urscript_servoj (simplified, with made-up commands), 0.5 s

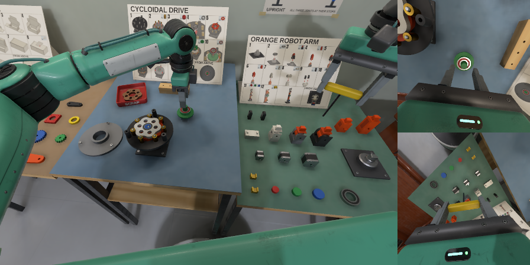R joints 123 76 -94 123 -68 108 -87, 408 -376 237, 1 1 -100, 67 74 1, 71. L joints 90 12 -84 81 88 -95 -35, 621 -27 83, 0 0 -100, 97 -24 0, 44. Torso joints 500. Base. Camera 131 -13 486, 63 -9 -77, -14 -99 0
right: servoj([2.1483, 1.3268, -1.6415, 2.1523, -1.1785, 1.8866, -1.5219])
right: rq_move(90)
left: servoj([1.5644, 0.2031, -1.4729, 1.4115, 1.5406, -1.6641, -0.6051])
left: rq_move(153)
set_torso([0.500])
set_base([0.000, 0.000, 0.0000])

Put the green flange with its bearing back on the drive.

right: rq_move(113)
left: servoj([1.5524, 0.2052, -1.4788, 1.4136, 1.5287, -1.6518, -0.6050])
set_base([0.000, 0.000, 0.0004])
